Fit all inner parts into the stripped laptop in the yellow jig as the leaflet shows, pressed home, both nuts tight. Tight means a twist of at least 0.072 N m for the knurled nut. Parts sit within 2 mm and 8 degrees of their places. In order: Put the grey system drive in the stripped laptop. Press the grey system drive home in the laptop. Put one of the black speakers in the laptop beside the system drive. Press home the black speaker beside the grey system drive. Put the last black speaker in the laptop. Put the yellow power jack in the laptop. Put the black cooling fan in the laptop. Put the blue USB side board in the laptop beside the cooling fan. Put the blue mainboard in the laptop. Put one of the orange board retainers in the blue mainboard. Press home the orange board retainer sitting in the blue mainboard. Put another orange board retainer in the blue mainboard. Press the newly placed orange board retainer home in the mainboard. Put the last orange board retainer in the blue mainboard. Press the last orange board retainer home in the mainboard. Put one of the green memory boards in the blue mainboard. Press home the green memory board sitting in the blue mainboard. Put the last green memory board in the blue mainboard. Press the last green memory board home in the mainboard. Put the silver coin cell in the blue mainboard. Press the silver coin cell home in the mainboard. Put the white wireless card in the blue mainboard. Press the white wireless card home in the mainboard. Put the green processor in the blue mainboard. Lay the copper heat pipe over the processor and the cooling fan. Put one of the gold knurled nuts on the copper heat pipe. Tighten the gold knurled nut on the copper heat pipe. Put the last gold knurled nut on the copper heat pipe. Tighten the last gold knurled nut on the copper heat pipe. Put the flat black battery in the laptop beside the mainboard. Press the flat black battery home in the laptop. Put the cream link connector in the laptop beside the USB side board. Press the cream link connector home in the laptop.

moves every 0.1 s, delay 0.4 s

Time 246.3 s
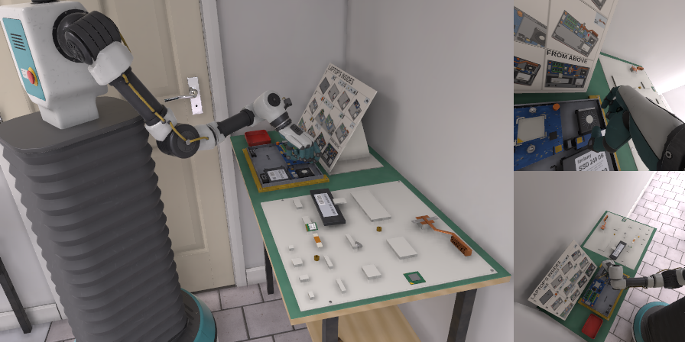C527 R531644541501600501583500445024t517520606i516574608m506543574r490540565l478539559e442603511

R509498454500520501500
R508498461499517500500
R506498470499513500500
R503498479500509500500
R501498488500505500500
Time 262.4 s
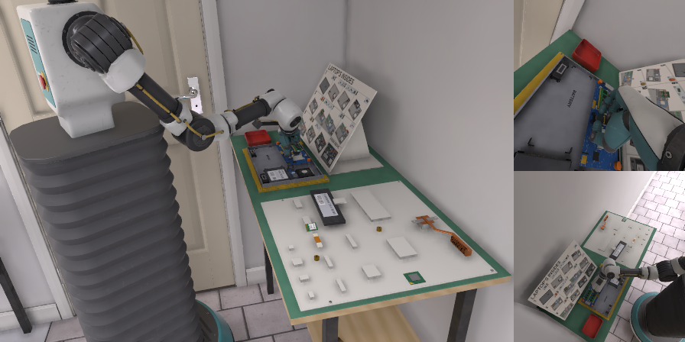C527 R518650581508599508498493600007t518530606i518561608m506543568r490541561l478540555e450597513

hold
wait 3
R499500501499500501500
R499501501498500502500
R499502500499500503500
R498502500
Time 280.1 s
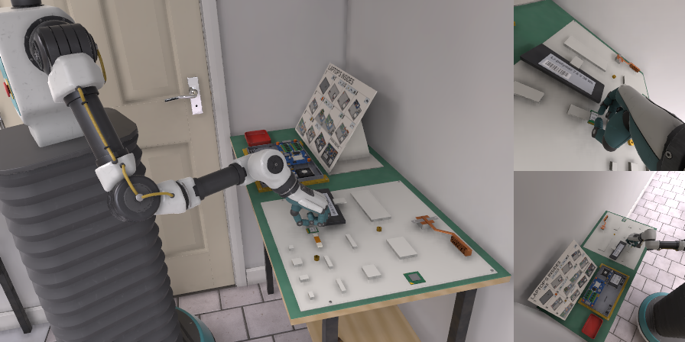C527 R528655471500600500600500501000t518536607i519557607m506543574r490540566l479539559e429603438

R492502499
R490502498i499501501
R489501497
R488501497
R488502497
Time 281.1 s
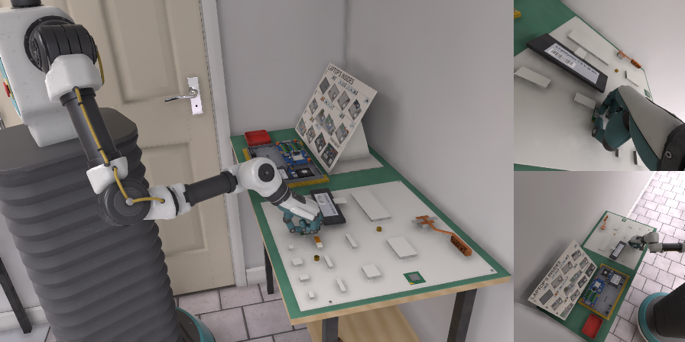C527 R522657469501600500600499501000t518537606i518558607m506543574r490540566l479539559e424604433

R499489502500496499500t499486500i497517499
R500489503500493499500t499487500i498514499
R501489503500492499500t499491501i499508499
R500489503500492498500t500496500
R500491503500494498500
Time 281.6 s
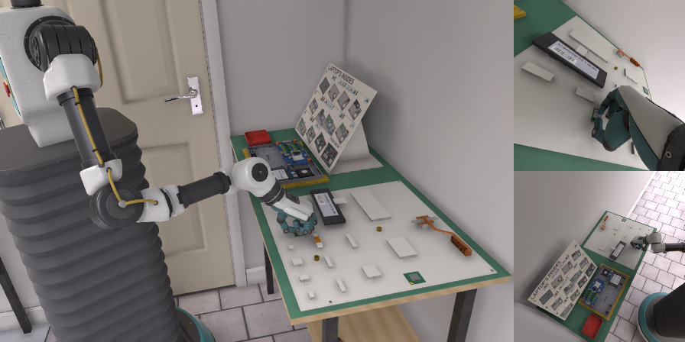C527 R519655468501600500600499503005t517533607i518561609m506543574r490540566l479539559e422602430

R500494502500496499500t500500499
R500497502500498500500
hold
hold
hold
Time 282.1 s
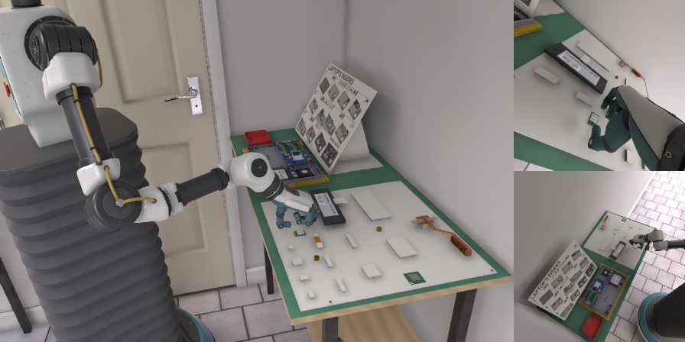C527 R519650469504600501599496515022t517521607i517572608m506543574r490540566l479539559e423600425

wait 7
R500504500500501500500
R501509500
R501513501500502500500
R501514501
R500511501
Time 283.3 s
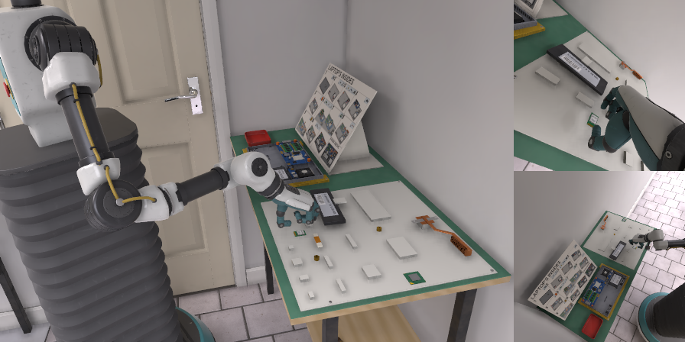C527 R519651470504600501599496516021t517522606i517572608m506543574r490540566l479539559e423600426

R500507501
R500503501
hold
hold
Rt501504501i501495500
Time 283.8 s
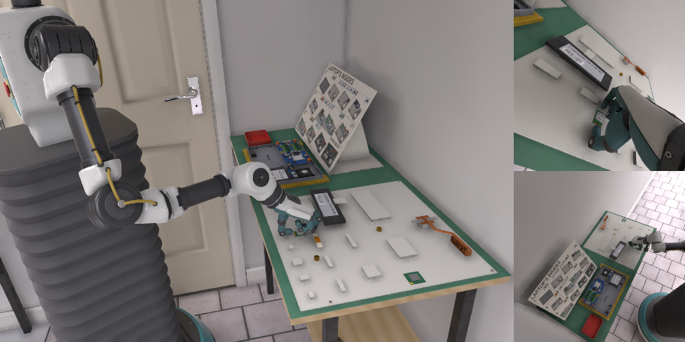C527 R520657470504600501599496514021t517522606i517572608m506543574r490540566l479539559e422602430

hold
Ri501495500
Rt500503500i500495500
Ri500495500
Rt500501500i500498500
Rt500500499i500498499m500500499r500500499
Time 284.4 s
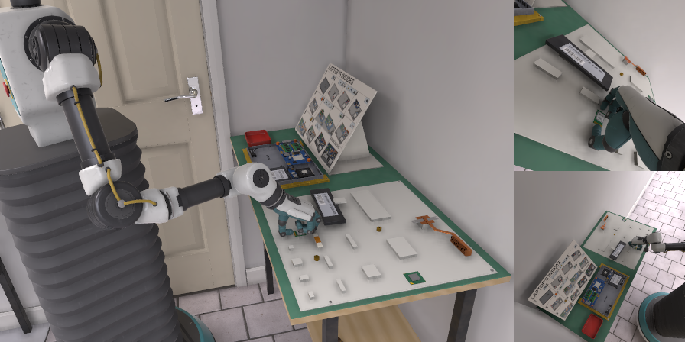C527 R520657470504600501599496514017t517524606i517568608m506543574r490540566l479539559e422602430

Rt500501499m500500497r500500497l500500497
Ri500497498l501500497
R499501500t500501500m500500497r500500497
Rm500500497r500500497l501501498
hold
Rm500500497r500501498l500500498
hold
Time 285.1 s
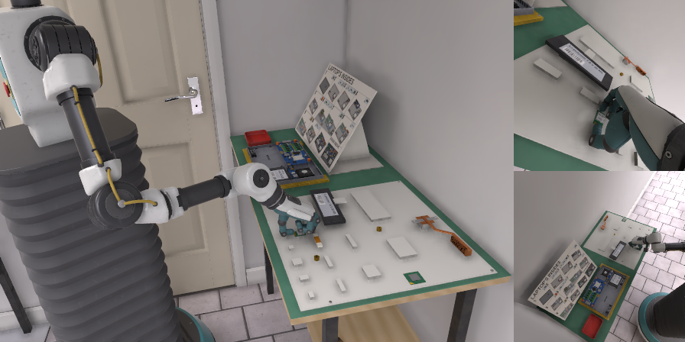C527 R520657470504600501599496514015t517525606i517566608m506543571r490540563l479539557e422602430

Rm500501498r500501498l500501498
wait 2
R499495500
R499488501
R501476505t500502499i501496499
R502469510
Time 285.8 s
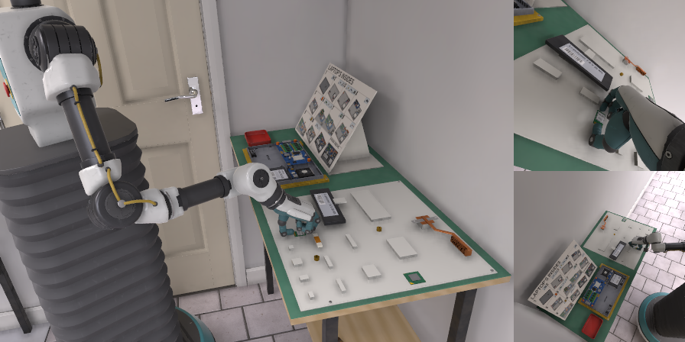C527 R520657470504600501599496514015t517525606i517566607m506544567r490541559l479541553e422602430

R504472522499501501500
R508480535499502501500
R512489549500503501500
R514496559500503501500
R514499563500503501500
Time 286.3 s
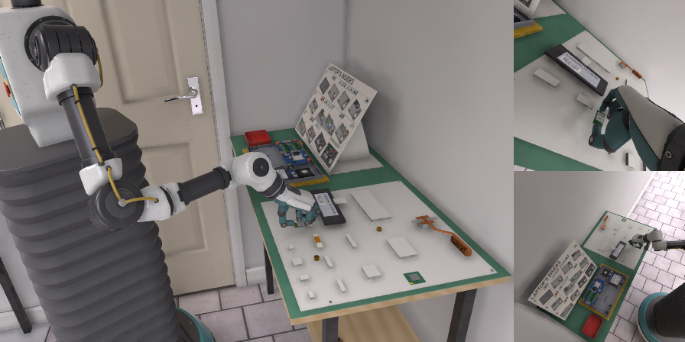C527 R520648472504600501599496514015t517525606i518566608m506544567r490541559l479541553e425602430

R514499564500503500500
R514498563500503500500
R514498561500503501500
R512498556500503501500
R511498550500503500500
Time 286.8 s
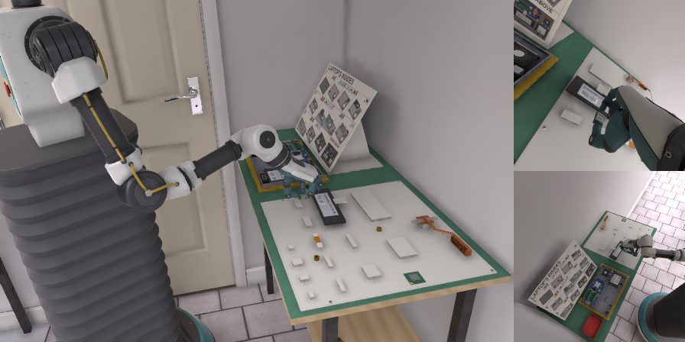C527 R526644501501600501600498508015t517525606i518566608m506544567r490541559l479541553e430608468

R509498541
R506498532500501500500
R503498522500501500500
R502498513
R500498506
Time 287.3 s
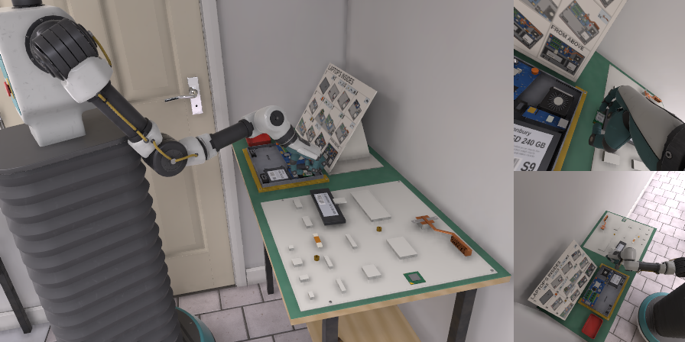C527 R533644531500600500600500503015t517525606i518566608m506544567r490541559l479541553e437599495

hold
hold
hold
hold
hold
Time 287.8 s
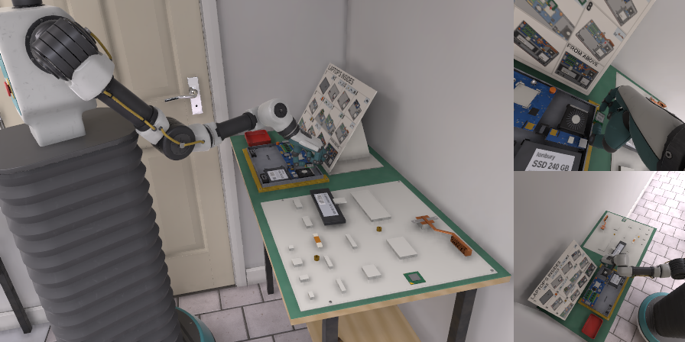C527 R534644540500600500600500502015t517525606i518566608m506544567r490541559l479541553e440595500

hold
R498499499
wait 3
B502502505
B510509519
B519519537
B526525549
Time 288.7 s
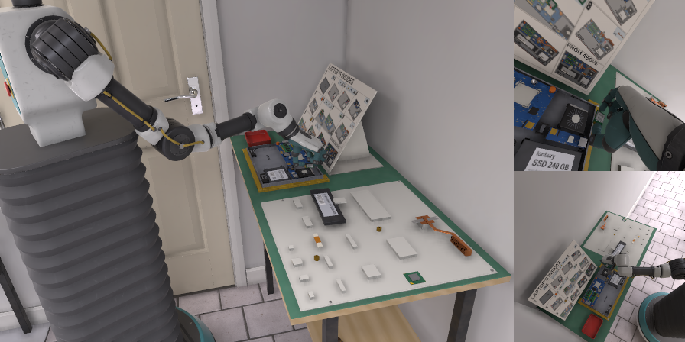C527 R534644539500600500600500502015t517525606i518566608m506544567r490541559l479541553e439596500

B527526551
B522521541
B512512523
hold
hold
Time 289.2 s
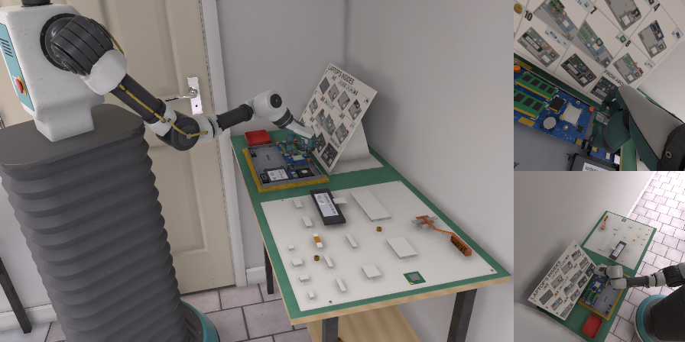C527 R529644575500600500599500516015t517525606i518566608m506544567r490541559l479541553e441595523

hold
hold
hold
hold
hold
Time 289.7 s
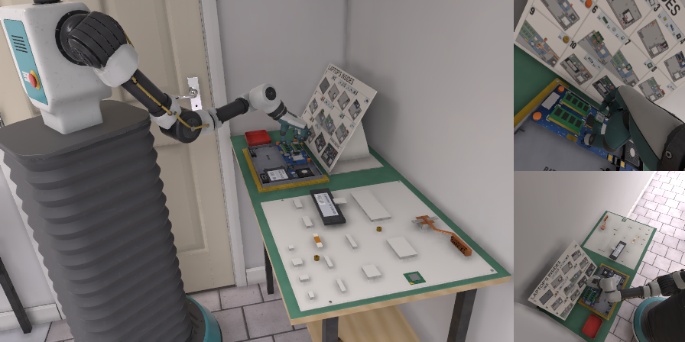C527 R527644583500600500598500519015t517525606i518566608m506544567r490541559l479541553e440596528

hold
hold
hold
hold
hold
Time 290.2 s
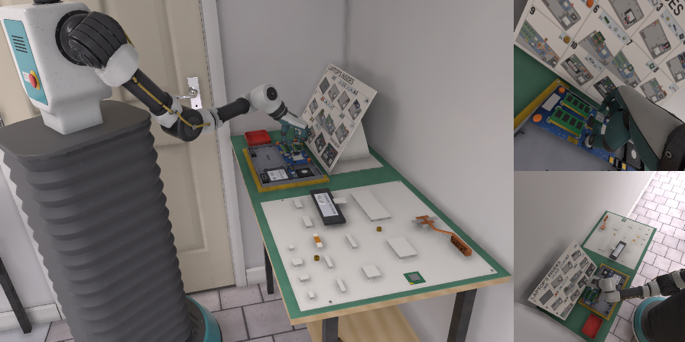C527 R527644585500600500598500520015t517525606i518566608m506544567r490541559l479541553e441596529

hold
hold
hold
hold
hold
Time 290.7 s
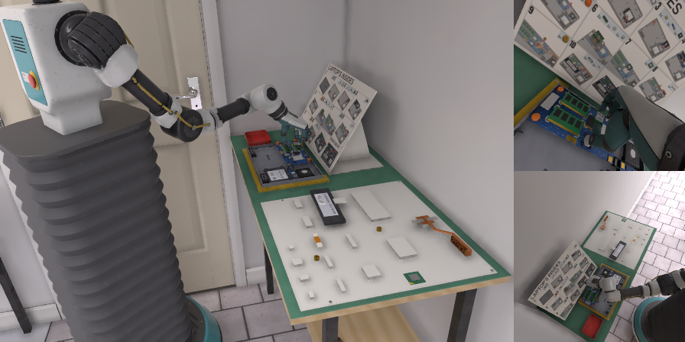C527 R527644585500600500598500520015t517525606i518566608m506544567r490541559l479541553e441596529

hold
R499498501
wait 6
R498505499501501499500
R497512499501502499500
R497514499501502499500
R498510499501502499500
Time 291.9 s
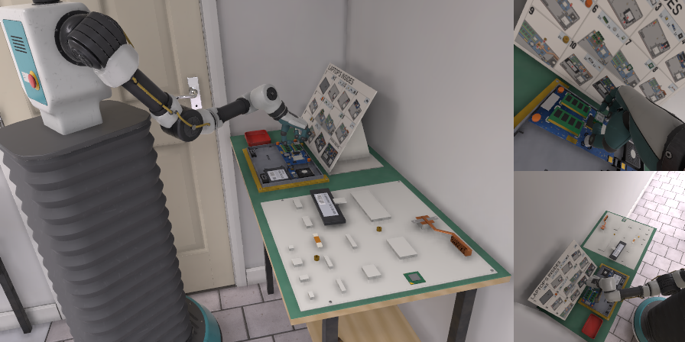C527 R527644585500600500598500520015t517525606i518566608m506544567r490541559l479541553e441596529

R499505499
hold
R499498500
hold
hold
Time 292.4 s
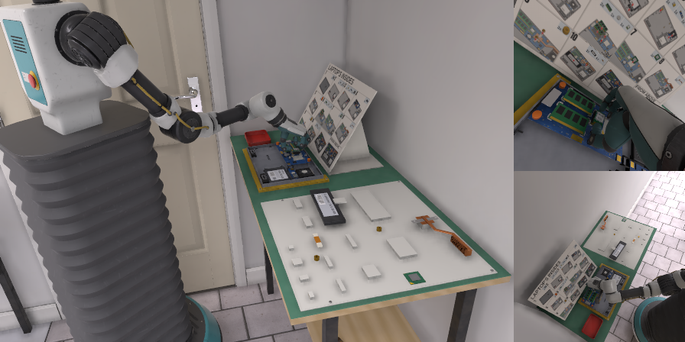C527 R527650584501600502599499516015t517525606i518566608m506544567r490541559l479541553e440596528

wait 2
R499500500501499500500
R499502500502499499500
R499502499
R499502499
hold
Ri500497499
Rt500501500i500499500
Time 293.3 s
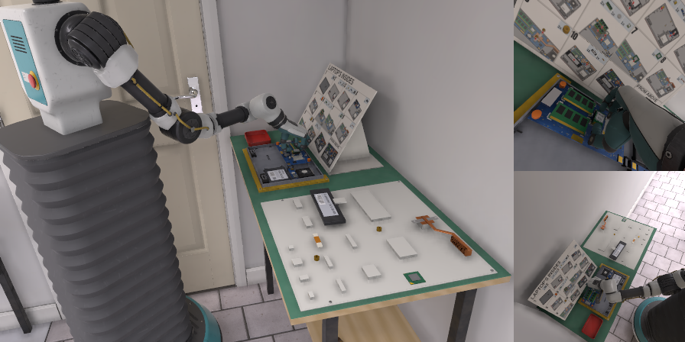C527 R527651584502600503598498517015t517525606i518566608m506544567r490541559l479541553e440597527

Rt500499500i500501500
Rt500496501i500503500
Rt500495500i500504500
Rt499498500i499505500m500499503r500500502l500499502
Rm500499505r500499505l500500503
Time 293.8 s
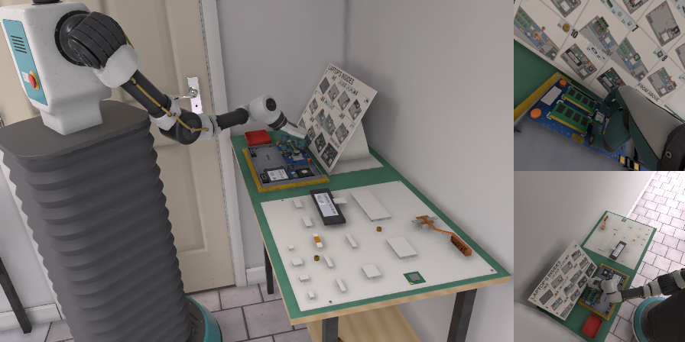C527 R527652584502600503598497517015t517525607i518566608m506544567r490541559l479541553e440597527

Rm500500505
Rm500500504r500499504l500500503
Rm500500503
Rr500500502
Rl500499501
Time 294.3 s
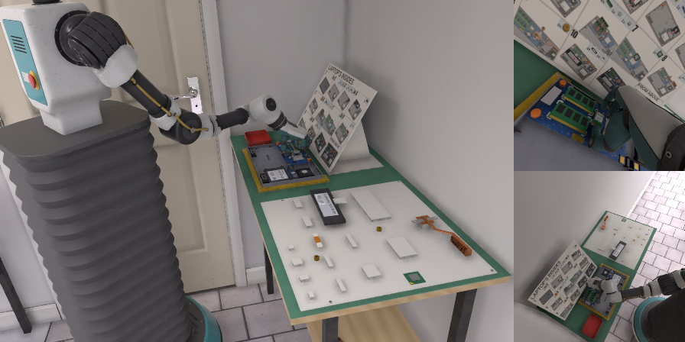C527 R527652584502600503598497517021t516522607i517572608m506543570r490540562l478541555e440597527

hold
hold
Rl501500501
hold
Rl500500501
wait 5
R499496500
R499493500
R498492500
R498493500t501506500i501494500
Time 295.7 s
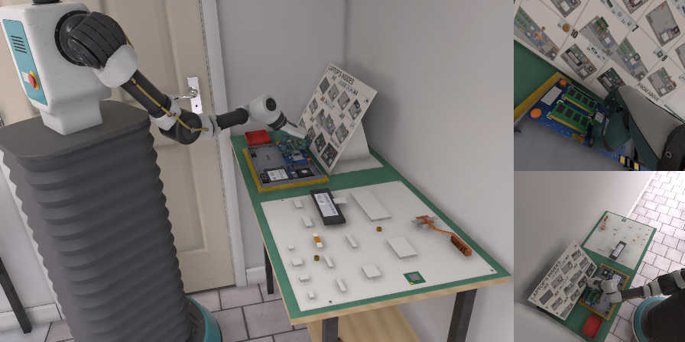C527 R527652584502600503598497517021t516522607i517572608m506543574r490540566l478540559e440597527

R499495499499499501500t501512500i501488500
R499498499497500502500i501488500
R499499499i501494500
hold
Rt500494499i501497498m500500499r500500499l501500499
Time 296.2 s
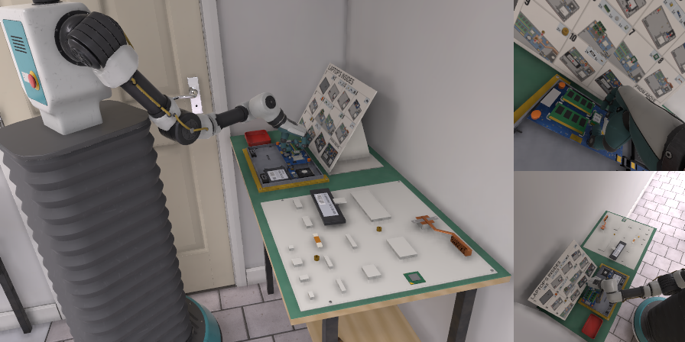C527 R527650584501600503598498518013t517527607i517567608m506543574r490540566l478540559e440597527

Rt500497500i500498500m500500501r499500500l501500500
Rt500501500
Rt500503500m500500501
R499500500t500503500
R499502500t500501499i500497499m500500499r500500499l500500499
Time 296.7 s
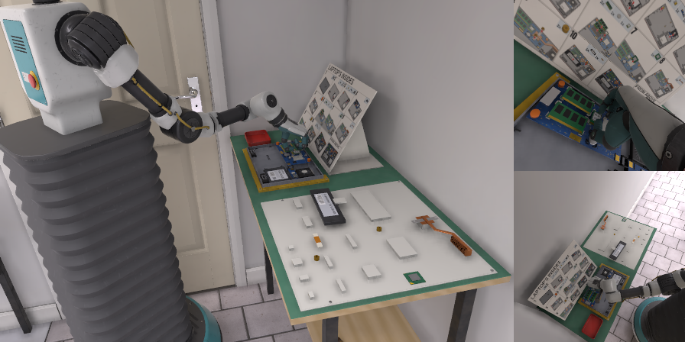C527 R527650584500600501598500517006t517530606i519559607m506543573r490540566l479540559e440596528

R499503500t500502500i500500499m499500500r501500500l500499500
R499504500t500501499i500498499m500500499r500500499
R498506500t500501500i500501500m500500501r500500501l500500501
R498507500
R497510499
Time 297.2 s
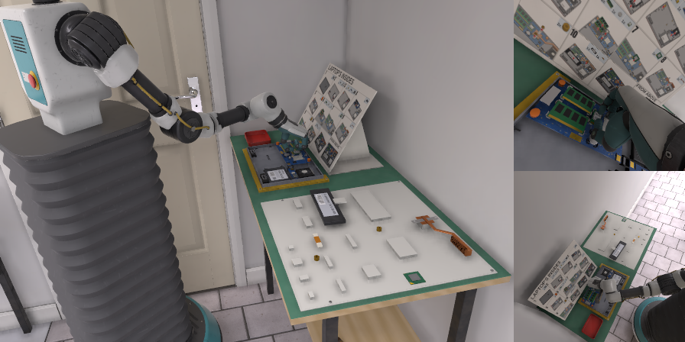C527 R527651584500600501599500517001t517534606i518557608m506543574r490540565l479539559e441596528

R496514498i499502502
R496517498
R496520498i500501502m500500499r500500499
R495523498t501502501i500499501m500500497r500500497l501500498
R495524498
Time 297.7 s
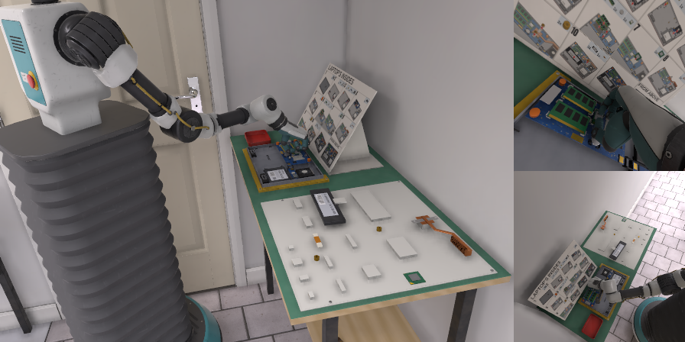C527 R527653584502600502598498517000t517536605i519557606m506543575r490540566l478539560e441596528

R495524498m500500497r500500497l501500497
Rm500500497r500500497
Rt500500503m500500497r500500497l500500498
Rm500500497l500500498
hold
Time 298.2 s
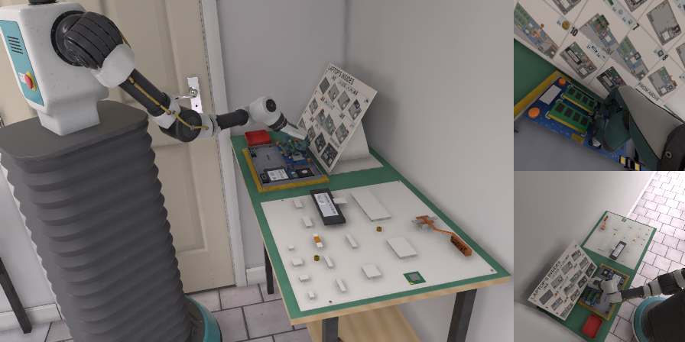C527 R528653584503600503598497517000t518537602i519556604m506543572r490540564l479539558e442596528

R494522498498499503500m500501498r500501498l500501498
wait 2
R493515498m500500499r500501500
R493506498t500499503i499502503m500500501r500501501l501500501
R494491497t500496504i499503504m500498504r500500502l500500503
R495477495499498501500t500490503i499509503m500500504r500498504
R497472487499491500500t499482502i498518501m500500502l500500503
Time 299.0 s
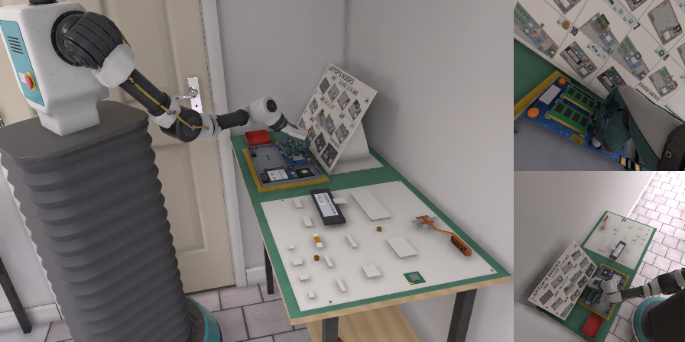C527 R528653584503600503598497517000t518537602i519556604m506544567r490541559l478540554e442596528

R498479477499484500500i498516500m500500502r500499503
R500489465500476500500t499489500m500500504r500500502
R502496458500470500500t499496500l500499501
R502499454500467500500r500501501
R501499453500466500500r500501501
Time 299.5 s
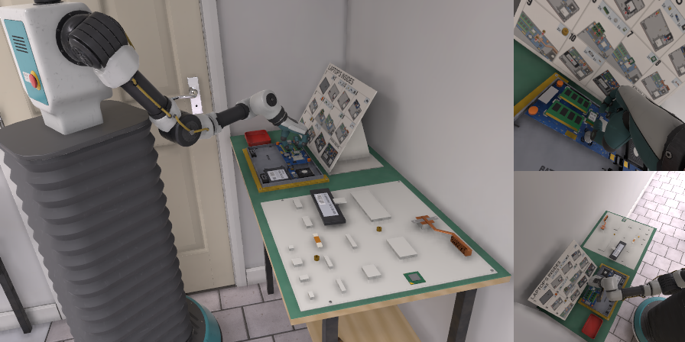C527 R527646580500600501597500526016t517525607i517569607m507544570r490539563l478540557e439600522

R501498453500465500500l501500501
R501498452500465500500l501500501
R501498452500465501500
R501499453500466501500
R502498454500467500500
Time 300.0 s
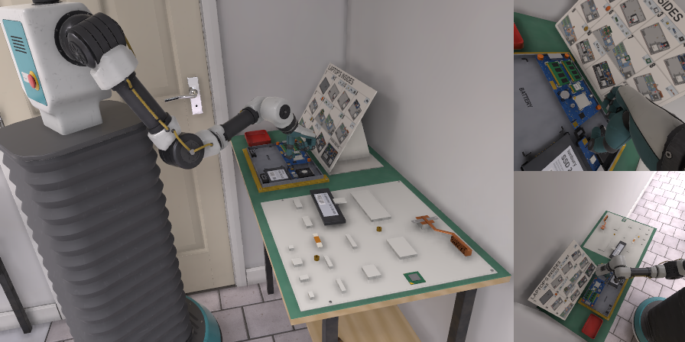C527 R528645556501600500567499574026t516518607i516576607m506544574r490540565l478539559e448604491

R502498457500470500500
R502498464500475501500
R501498472500480501500
R500499482500486500500
R500499489500491500500
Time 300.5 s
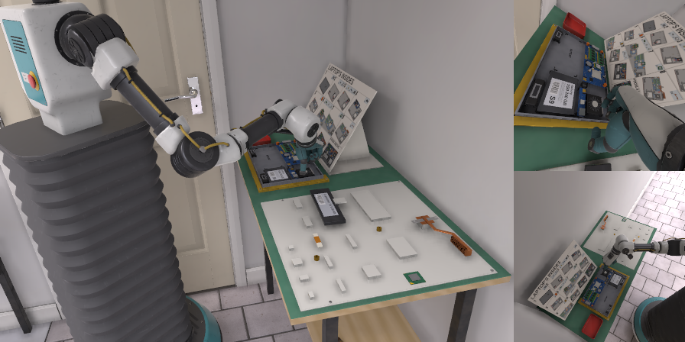C527 R530644532501600500511500599026t516518607i516576607m506544574r490540566l479539559e462591467

R499498495
hold
R499499500500500500500
hold
hold
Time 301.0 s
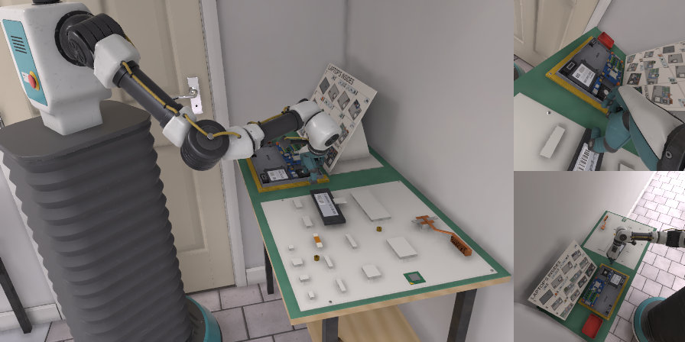C527 R531644521500600501483499598026t516518607i516576607m506544574r490540566l479539559e466586465

hold
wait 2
B499497500
B498493500
B496489500
B495485500
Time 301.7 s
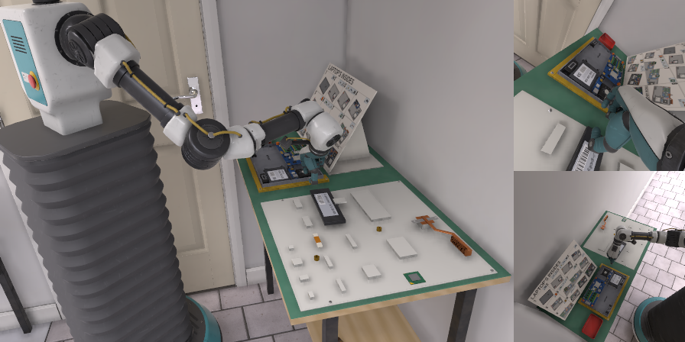C527 R531644520500600501483499598026t516518607i516576607m506544574r490540566l479539559e466586465

R499498499 B494481500
B492478500
B491475500
B490472500
B490470499
